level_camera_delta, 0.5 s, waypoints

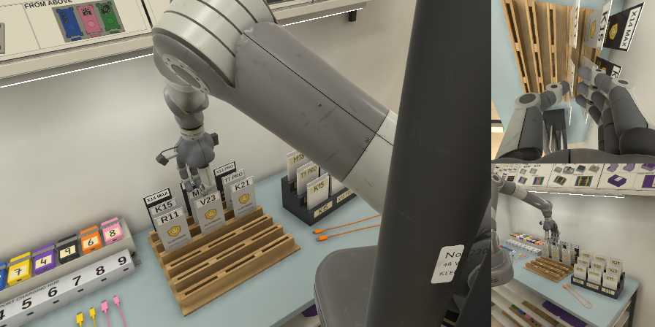R -183 503 716, -8 99 14, -52 -16 84, 12, tips 0 -19 176, 30 17 178, 0 17 178, -30 17 178. Camera 735, -6 53 85, 99 11 0

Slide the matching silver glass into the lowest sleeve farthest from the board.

R402525454501502501501t500501500i500500500m500499500r500500500
